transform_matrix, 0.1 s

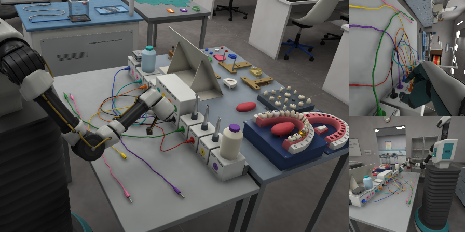R 542 -250 131, 68 11 -72, -17 99 -1, 13, tips 15 27 124, 15 67 125, 6 43 74, -10 40 66, -21 39 59. Base. Camera -345 -1169 1022, 60 56 -57, 73 -68 9
matrix: -0.712 -0.168 0.682 0.542 -0.126 0.986 0.112 -0.250 -0.691 -0.007 -0.723 0.131; gripper: 0.013; thumb: 0.015 0.027 0.124; index: 0.015 0.067 0.125; middle: 0.006 0.043 0.074; ring: -0.010 0.040 0.066; little: -0.021 0.039 0.059
base: 0.000 0.000 0.000

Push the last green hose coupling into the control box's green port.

matrix: -0.708 -0.266 0.654 0.527 -0.199 0.964 0.178 -0.213 -0.677 -0.004 -0.736 0.147; index: 0.015 0.067 0.126; little: -0.022 0.039 0.060
